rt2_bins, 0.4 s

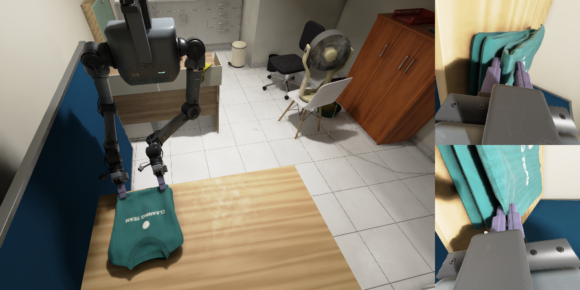R 531 -221 848, 87 17 -46, 46 3 88, 7. L 520 -17 846, 87 15 -47, 47 2 88, 26. Base. Camera 1139 151 1838, -65 13 -75, 19 98 1

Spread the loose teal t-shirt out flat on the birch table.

0 128 128 128 128 128 128 243 131 118 127 121 127 116 186 128 128 128
